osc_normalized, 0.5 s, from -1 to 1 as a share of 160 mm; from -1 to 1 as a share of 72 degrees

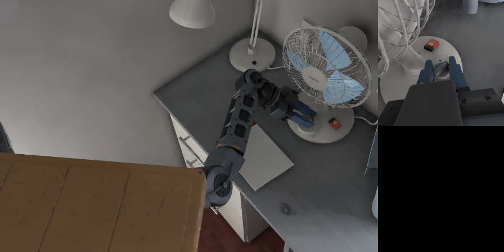R 866 -485 59, -16 -83 -53, -98 19 0, 31. Camera 146 -376 1092, 53 21 -82, 16 -98 -15

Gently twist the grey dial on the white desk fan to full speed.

[-0.001, 0.001, -0.005, 0.000, 0.000, 0.000, 0.40]
